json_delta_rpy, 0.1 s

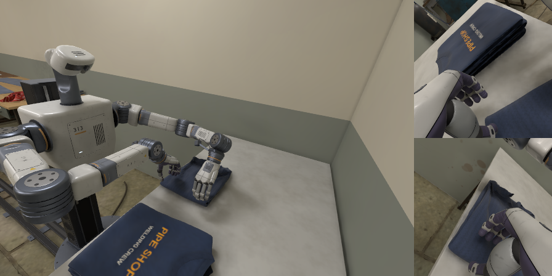R 424 128 75, 0 1 -100, 8 100 1, 46, tips 15 17 124, 21 77 125, 4 77 125, -12 78 122, -27 80 110. L 615 110 76, 0 -1 -100, 7 100 -1, 46, tips 15 -17 124, 21 -77 125, 4 -77 125, -13 -77 121, -28 -80 110. Base. Camera 857 -455 615, -35 83 -42, 90 42 8

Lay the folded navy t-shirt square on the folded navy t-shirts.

{"right": {"position": {"x": -0.3, "y": -0.4, "z": -0.1}, "rotation": {"roll": -0.2, "pitch": 0.0, "yaw": 0.0}, "grip": 0.48}, "left": {"position": {"x": -0.3, "y": -0.4, "z": -0.4}}}
